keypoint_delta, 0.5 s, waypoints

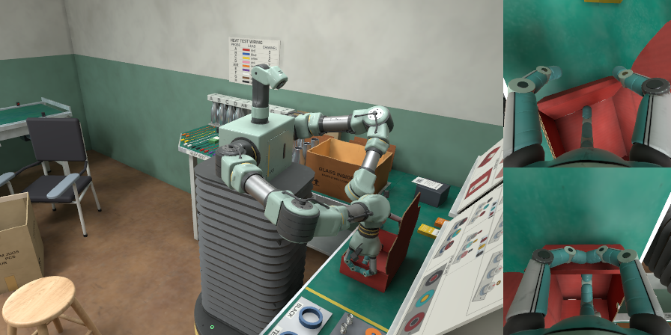R 358 756 869, 0 100 2, -37 -2 93, 4, tips 0 -8 132, 5 1 133, -16 8 131. L 507 736 1052, 58 81 10, 78 -51 -37, 88, tips 0 50 147, 43 -25 147, -47 -27 147. Base. Camera 801, 1 41 91, 100 -1 0

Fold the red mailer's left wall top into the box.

R500500500499501504502501496t500513489i481491481m518490488 L512503527477500420527497472t500500500i500500500m507504499 B500500500
